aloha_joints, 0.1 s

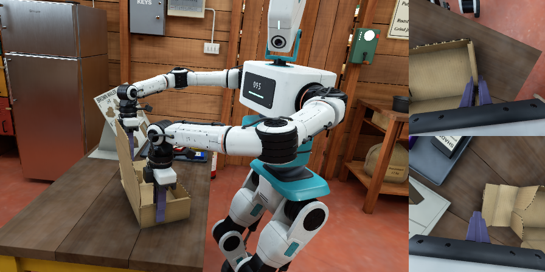R joints 83 35 -90 72 -86 80 -149, 558 -196 54, -2 16 -99, -9 98 16, 0. L joints 83 32 -94 83 85 -82 58, 520 168 30, 0 1 -100, -10 99 1, 9. Torso joints 326. Base. Camera 681 860 541, -36 -87 -34, -93 35 8
[1.448, 0.553, -1.648, 1.446, 1.478, -1.424, 1.007, 0.07, 1.453, 0.609, -1.575, 1.261, -1.505, 1.391, -2.593, 0.00, 0.326, 0.000, 0.000, 0.000]

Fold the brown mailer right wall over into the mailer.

[1.444, 0.544, -1.647, 1.436, 1.483, -1.420, 1.005, 0.00, 1.413, 0.633, -1.516, 1.254, -1.418, 1.351, -2.656, 0.00, 0.326, 0.000, 0.000, 0.000]
